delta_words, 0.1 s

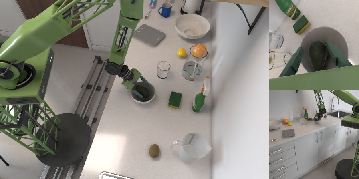R 52 929 627, 68 70 -23, -56 29 -78, 73. Base. Camera 1001, -1 83 56, 100 1 0

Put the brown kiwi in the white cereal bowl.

R left 2 up 38 near 8 tipnear 1 cw 2 open 3 B500500500
